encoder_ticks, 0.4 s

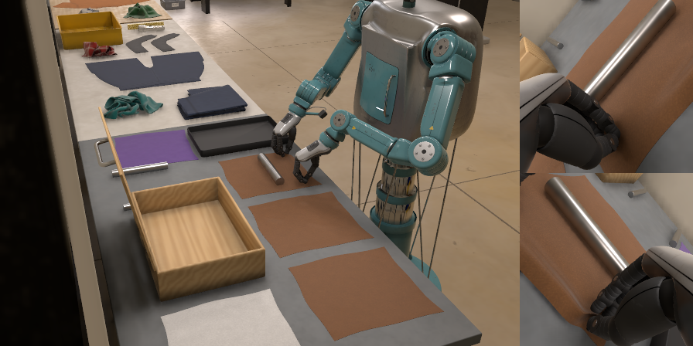R joints 19 25 -46 117 4 -77 41, 413 -98 865, 2 0 -100, 98 22 2, 3, tips 15 36 124, 21 54 126, 4 53 125. L joints 33 32 -63 116 8 -77 57, 415 94 863, 1 0 -100, -98 20 -1, 0, tips 15 -49 120, 21 -55 123, 4 -52 122. Torso joints 371. Base. Camera 1080 1492 1736, -30 -82 -48, -94 34 0
2266,2333,1521,3377,2097,1166,2510,3,15,36,124,21,54,126,4,53,125,2420,2413,1331,3364,2144,1175,2696,0,15,-49,120,21,-55,123,4,-52,122,371,0,0,2048

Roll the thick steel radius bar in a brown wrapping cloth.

2266,2332,1520,3372,2095,1170,2510,0,16,44,123,20,45,124,4,47,126,2430,2414,1321,3360,2146,1178,2703,0,15,-44,125,21,-55,126,4,-50,125,372,0,0,2048
